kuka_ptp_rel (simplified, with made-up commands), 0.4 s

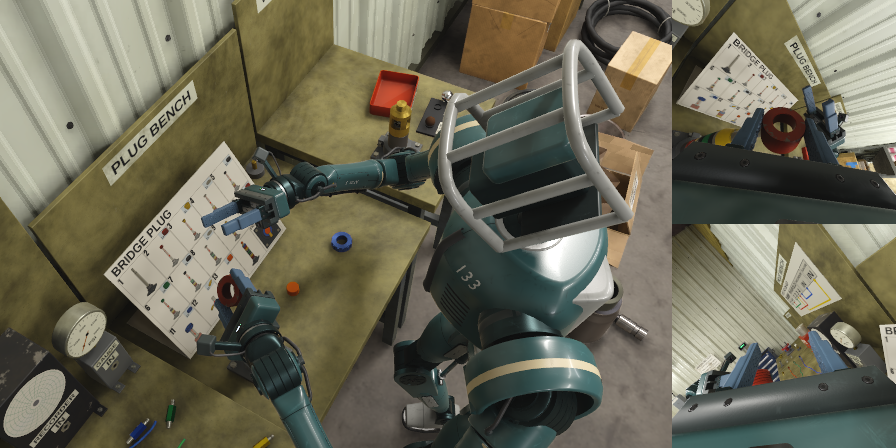R joints 17 34 -17 122 -126 20 23, 525 -129 430, 77 61 20, 61 -61 -51, 67. L joints 52 36 -48 114 -111 43 47, 500 -6 404, 44 -85 -30, -49 -50 72, 54. Torso joints 454. Base. Camera 324 502 1299, -1 -58 -81, -100 3 -1

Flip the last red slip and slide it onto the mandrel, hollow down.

L: PTP_REL {A1 -2.72, A2 5.54, A3 -1.99, A4 4.91, A5 -2.12, A6 -3.60, A7 -13.49}
L: GRIP(46.7)
